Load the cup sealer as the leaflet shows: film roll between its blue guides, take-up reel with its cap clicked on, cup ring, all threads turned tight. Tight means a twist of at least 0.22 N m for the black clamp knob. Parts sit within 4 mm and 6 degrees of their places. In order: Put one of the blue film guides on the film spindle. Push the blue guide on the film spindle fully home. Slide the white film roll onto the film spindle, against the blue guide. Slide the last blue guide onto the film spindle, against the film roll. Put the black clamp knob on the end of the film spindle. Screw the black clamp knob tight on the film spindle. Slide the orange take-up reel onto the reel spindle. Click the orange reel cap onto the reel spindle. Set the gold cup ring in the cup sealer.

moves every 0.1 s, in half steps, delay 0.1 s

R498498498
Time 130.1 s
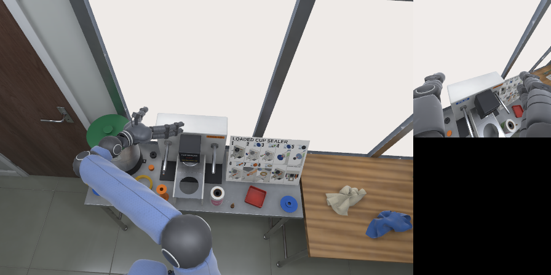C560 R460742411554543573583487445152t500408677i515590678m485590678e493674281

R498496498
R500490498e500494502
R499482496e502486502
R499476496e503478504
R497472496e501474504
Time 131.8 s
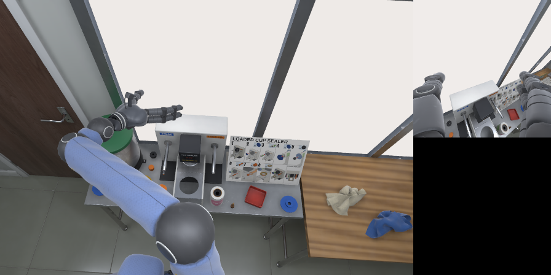C560 R460713411554543572583487445152t500408677i515590678m485590678e493647280

R498456498e501460504
R498458498e501460504
R497458496e501460504
R499458496e501460504
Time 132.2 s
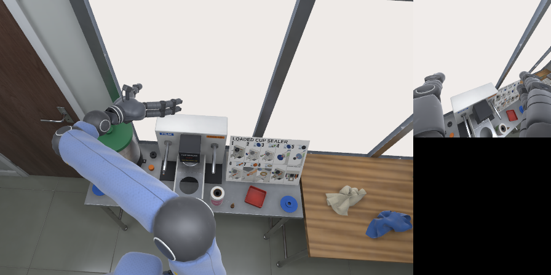C560 R460704412554543573583487446152t500408677i515590678m485590678e493639281

R500454498e500460502
R500456498e500460502
R497458496e501460504
R497458496e501460506
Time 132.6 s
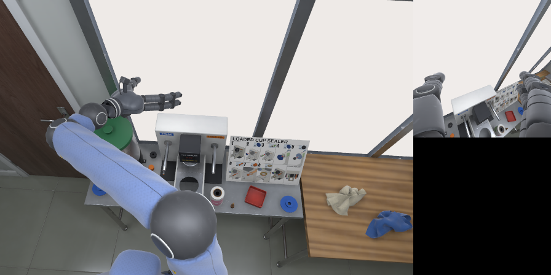C560 R461695412554543572583487446152t500408677i515590678m485590678e493630280

R498458498e501460504
R498454498e501460504
R499456496e501460504
R499458496e501460504
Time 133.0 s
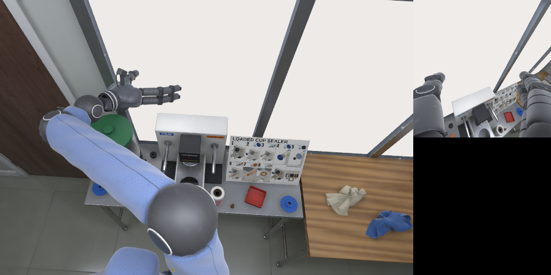C560 R460686412554543572583487446152t500408677i515590678m485590678e493621281

R499460496e501460504
R498456498e501460504
R498454498e501460504
R497456496e501460504
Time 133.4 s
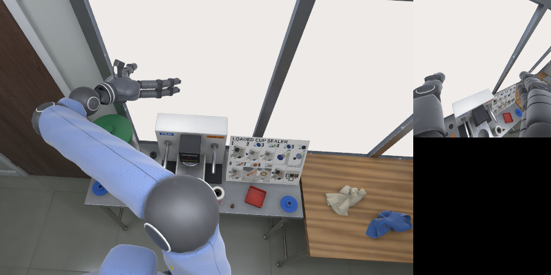C560 R460678412554543573583487446152t500408677i515590678m485590678e493612281

R497458496e501460504
R499458496e501460504
R500454498e501460504
R500456498e501460504
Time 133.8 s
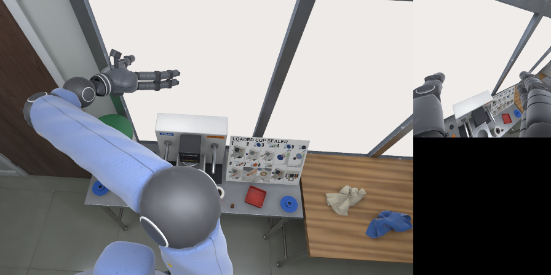C560 R460669411554543572583487445152t500408677i515590678m485590678e493603281

R497456496e501460504
R497456496e501460504
R497456496e501460504
R497456496e501460504
